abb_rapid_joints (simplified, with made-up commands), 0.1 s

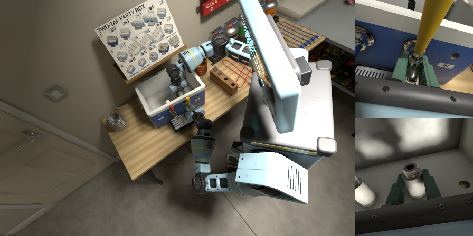R joints 100 33 -100 76 106 -79 -96, 517 -186 157, -19 17 -97, -69 -73 0, 32. L joints 50 15 -72 109 -4 -50 -132, 447 -119 164, 67 -64 -36, -69 -72 0, 23. Torso joints 497. Base. Camera 191 393 1079, 29 -39 -87, -93 -32 -16
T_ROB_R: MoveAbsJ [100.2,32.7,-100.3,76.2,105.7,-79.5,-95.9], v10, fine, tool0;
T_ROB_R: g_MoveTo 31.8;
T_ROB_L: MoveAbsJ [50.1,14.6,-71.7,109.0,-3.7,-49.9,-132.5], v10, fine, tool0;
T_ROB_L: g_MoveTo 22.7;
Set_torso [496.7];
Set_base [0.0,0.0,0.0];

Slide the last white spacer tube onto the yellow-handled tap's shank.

T_ROB_R: MoveAbsJ [100.2,32.8,-100.3,76.4,105.6,-79.4,-95.8], v20, fine, tool0;
T_ROB_R: g_MoveTo 0.0;
T_ROB_L: MoveAbsJ [50.2,14.6,-71.7,109.0,-3.6,-49.9,-132.5], v10, fine, tool0;
T_ROB_L: g_MoveTo 0.0;
Set_base [0.1,0.1,0.0];
